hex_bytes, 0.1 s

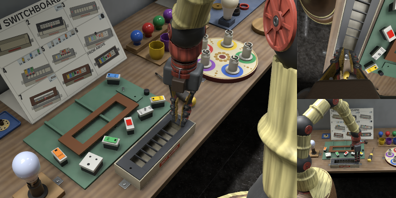R 78 693 670, -1 100 0, -94 -1 35, 14. Camera 1533, -1 68 73, 100 1 0

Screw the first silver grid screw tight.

7FD7F58007FE7FD77EF19
